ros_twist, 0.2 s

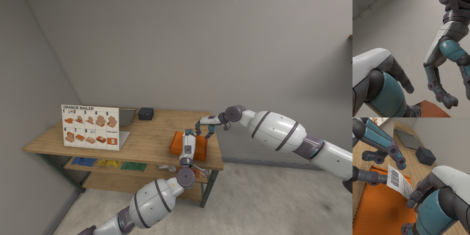R 715 -117 980, 0 11 -99, 53 84 10, 32, tips 21 31 153, 30 84 154, 6 84 154. L 669 -31 1014, 93 -1 -36, -36 -7 -93, 16, tips 22 -31 153, 23 -81 154, 8 -54 93. Base. Head 5 37. Camera 152 7 1534, 80 7 -60, 9 -100 0

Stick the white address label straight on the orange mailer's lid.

right_twist: {linear: {x: 0.048, y: 0.027, z: -0.023}, angular: {x: -0.07, y: 0.00, z: 0.14}}
right_gripper: {position: 0.032}
right_thumb: {thumb_x: 0.000, thumb_y: 0.000, thumb_z: 0.000}
right_index: {index_x: 0.000, index_y: 0.000, index_z: 0.000}
right_middle: {middle_x: 0.000, middle_y: 0.000, middle_z: 0.000}
left_twist: {linear: {x: 0.020, y: -0.012, z: -0.059}, angular: {x: 0.00, y: 0.00, z: 0.00}}
left_gripper: {position: 0.016}
left_thumb: {thumb_x: -0.006, thumb_y: 0.000, thumb_z: 0.000}
left_index: {index_x: 0.000, index_y: 0.000, index_z: 0.000}
left_middle: {middle_x: 0.000, middle_y: 0.000, middle_z: 0.000}
cmd_vel: {linear: {x: 0.000, y: 0.000}, angular: {z: 0.00}}
head: {pan: 0.00, tilt: 0.00}
